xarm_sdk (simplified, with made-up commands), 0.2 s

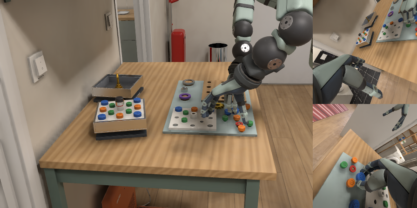R 377 33 62, -1 -1 -100, 36 93 -1, 20, tips 13 24 104, 20 57 105, 5 56 105, -9 34 51. L 414 339 182, 1 0 -100, -90 44 -1, 81, tips 13 10 103, 18 -89 104, 3 -89 105, -11 -90 102. Base. Camera 439 1123 563, 17 -90 -40, -98 -16 -5
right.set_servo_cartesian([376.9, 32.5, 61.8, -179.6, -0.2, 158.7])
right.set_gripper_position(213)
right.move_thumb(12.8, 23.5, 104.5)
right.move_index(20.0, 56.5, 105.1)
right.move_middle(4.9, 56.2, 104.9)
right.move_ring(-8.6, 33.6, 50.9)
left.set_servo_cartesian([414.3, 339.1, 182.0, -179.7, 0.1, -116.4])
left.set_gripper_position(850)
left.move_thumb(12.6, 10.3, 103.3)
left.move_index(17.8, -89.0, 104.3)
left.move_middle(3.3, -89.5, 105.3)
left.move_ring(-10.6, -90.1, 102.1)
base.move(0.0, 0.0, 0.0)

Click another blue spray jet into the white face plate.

right.set_servo_cartesian([419.4, 56.4, 64.1, -179.6, -0.2, 158.7])
right.set_gripper_position(56)
right.move_thumb(13.2, 36.8, 100.4)
right.move_index(19.0, 50.3, 103.4)
right.move_middle(4.9, 49.7, 103.3)
right.move_ring(-8.6, 34.6, 48.9)
left.set_servo_cartesian([414.8, 339.0, 182.2, -179.7, 0.0, -116.4])
base.move(0.0, 0.1, 0.0)
